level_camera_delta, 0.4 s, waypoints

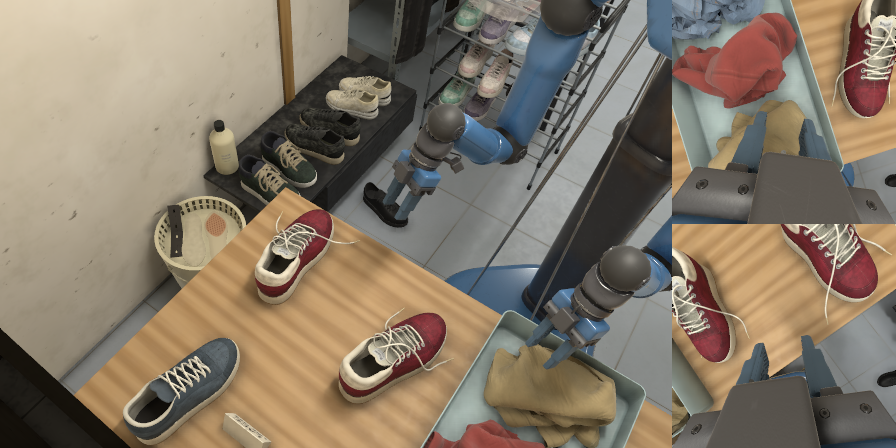R 150 1010 784, -37 89 -26, -46 7 89, 40. L 401 1002 443, -39 88 -27, -45 7 89, 40. Base. Camera 2039, 1 81 59, 100 -2 0

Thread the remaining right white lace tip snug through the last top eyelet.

done
